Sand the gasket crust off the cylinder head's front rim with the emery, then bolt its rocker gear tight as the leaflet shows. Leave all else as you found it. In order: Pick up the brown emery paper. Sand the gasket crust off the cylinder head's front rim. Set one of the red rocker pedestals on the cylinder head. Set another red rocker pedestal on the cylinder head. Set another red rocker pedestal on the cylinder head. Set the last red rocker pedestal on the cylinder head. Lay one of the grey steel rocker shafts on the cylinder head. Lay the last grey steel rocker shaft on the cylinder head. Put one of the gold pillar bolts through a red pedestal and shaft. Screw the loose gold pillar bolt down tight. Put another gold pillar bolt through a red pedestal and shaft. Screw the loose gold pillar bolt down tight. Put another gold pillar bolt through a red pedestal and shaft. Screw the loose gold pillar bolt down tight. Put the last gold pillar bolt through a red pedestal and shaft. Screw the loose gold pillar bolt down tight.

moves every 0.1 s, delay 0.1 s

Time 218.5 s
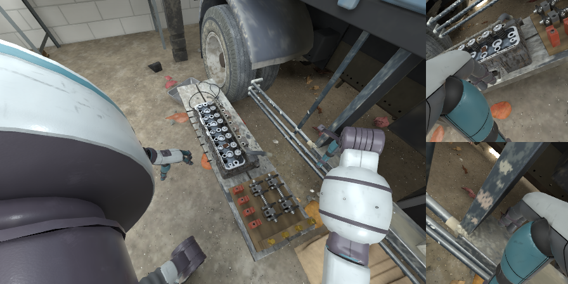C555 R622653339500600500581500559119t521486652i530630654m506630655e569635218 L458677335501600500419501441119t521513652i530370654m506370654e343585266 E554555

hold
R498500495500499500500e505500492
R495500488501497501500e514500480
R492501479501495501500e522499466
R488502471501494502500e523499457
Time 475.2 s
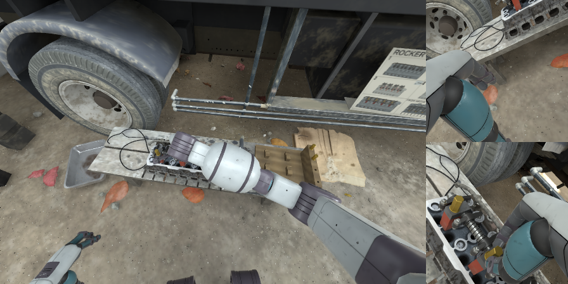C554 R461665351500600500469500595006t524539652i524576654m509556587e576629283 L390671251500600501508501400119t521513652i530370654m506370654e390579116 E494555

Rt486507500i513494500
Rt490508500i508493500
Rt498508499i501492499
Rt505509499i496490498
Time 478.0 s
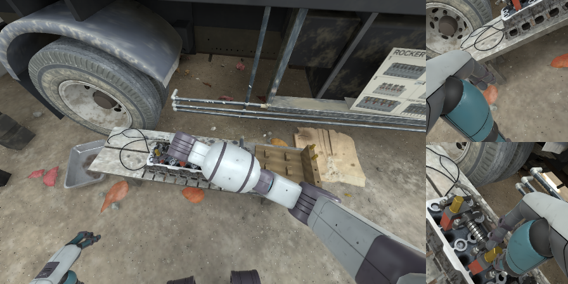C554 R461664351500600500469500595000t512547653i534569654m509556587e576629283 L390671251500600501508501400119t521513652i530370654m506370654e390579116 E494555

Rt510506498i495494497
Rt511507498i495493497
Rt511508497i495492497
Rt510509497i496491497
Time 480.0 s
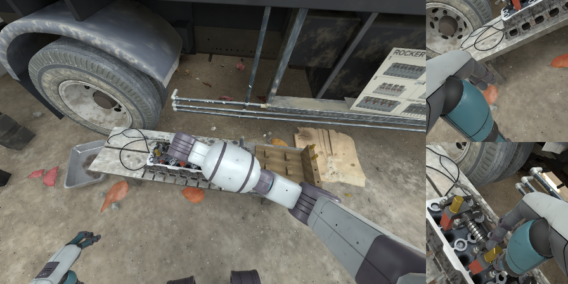C554 R461665351500600500469500595000t512547653i534569654m509556587e576629282 L390671251500600501508501400119t521513652i530370654m506370654e390579116 E494555

Rt511507497i495493496
Rt511508497i495493496
Rt511509497i496492497
Rt510510497
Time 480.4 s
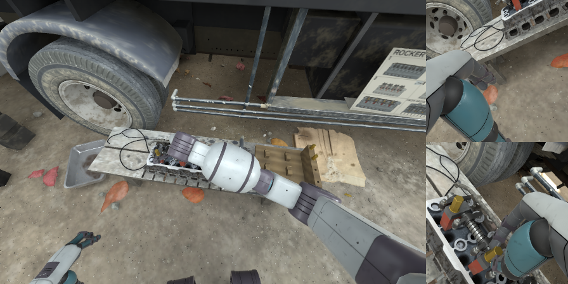C554 R461665351500600500469500595000t517543653i528572654m509556587e576629282 L390671251500600501508501400119t521513652i530370654m506370654e390579116 E494555

hold
Rt504499500i499501500
Rt503496499i499504499
Rt501497499
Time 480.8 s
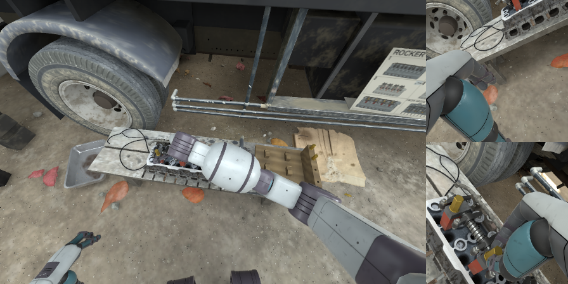C554 R461665351500600500469500595002t523542653i525574654m509556587e576629282 L390671251500600501508501400119t521513652i530370654m506370654e390579116 E494555

Rt495499499i504502499
Rt489502500i510498500
Rt486506500i513494500
Rt490507500i510493500
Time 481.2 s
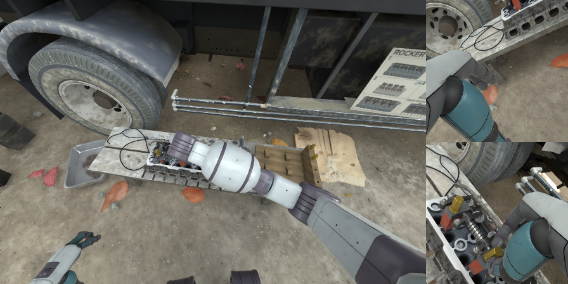C554 R461665351500600500469500595006t519539652i528577654m509556587e576629282 L390671251500600501508501400119t521513652i530370654m506370654e390579116 E494555

Rt497508500i503492500
Rt504509499i497491498
Rt507510499i494490498
Rt508507499i495493498
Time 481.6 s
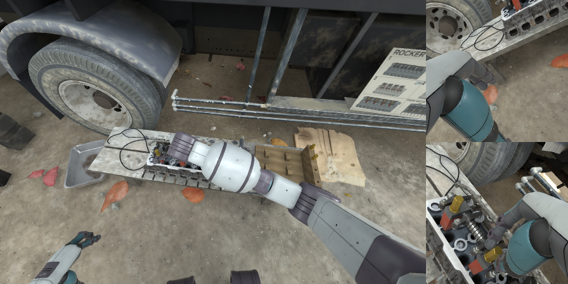C554 R461665351500600500469500595000t510547652i537568654m509556587e576629283 L390671251500600501508501400119t521513652i530370654m506370654e390579116 E494555

Rt508506499i496494498
Rt509506498i497494497
Rt510506498i496494497
Rt510507498i495493497
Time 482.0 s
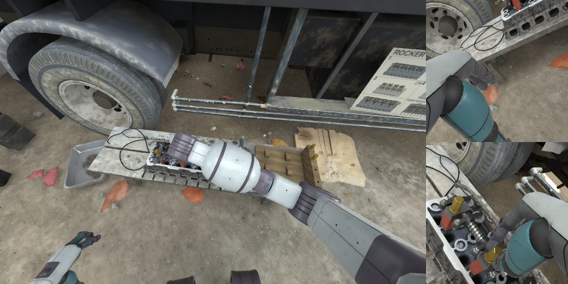C554 R461665351500600500469500595000t512546653i533569655m509556587e576629283 L390671251500600501508501400119t521513652i530370654m506370654e390579116 E494555

Rt511507498i495493497
Rt510508497i495492497
Rt510510497
Rt509510497
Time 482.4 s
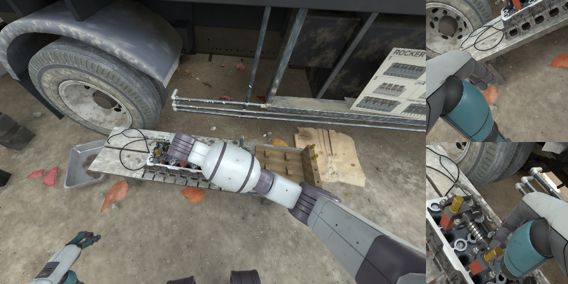C554 R461665351500600500469500595001t518543653i527572655m509556587e576629283 L390671251500600501508501400119t521513652i530370654m506370654e390579116 E494555

Rt505501499i499500499
Rt504498499i499503499
Rt502497499i499504499
R500500500t497498500i502502500
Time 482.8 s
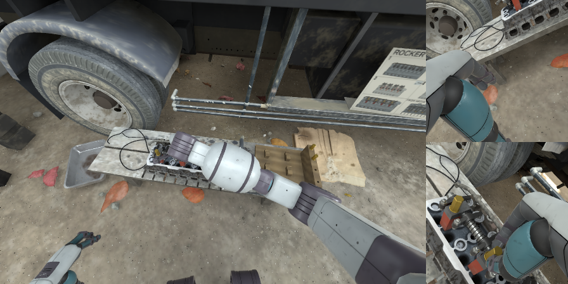C554 R461665351500600500469500595004t523541653i524575654m509556587e576629282 L390671251500600501508501400119t521513652i530370654m506370654e390579116 E494555

Rt491500500i508500500
Rt486504500i512496500
Rt487507500i512493500
Rt494508500i506493500
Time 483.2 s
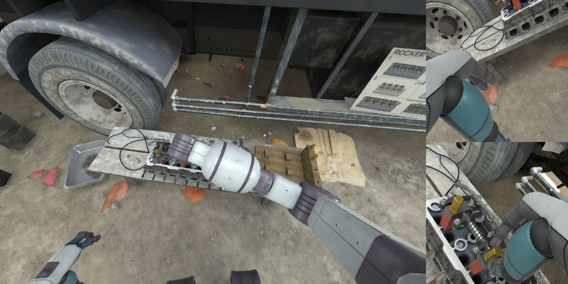C554 R461665351500600500469500595005t516540652i532576654m509556587e576629282 L390671251500600501508501400119t521513652i530370654m506370654e390579116 E494555

Rt502509499i499491498
Rt508510499i495490498
Rt509507499i495493498
hold
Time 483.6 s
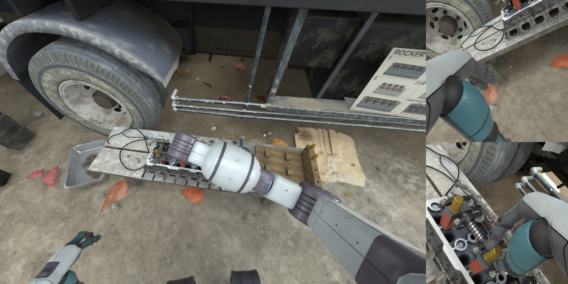C554 R461665351500600500469500595000t511548652i536568654m509556587e576629282 L390671251500600501508501400119t521513652i530370654m506370654e390579116 E494555

Rt509506499i496494498
Rt509506498i496494497
Rt510506498i495494497
Rt511507497i495493496
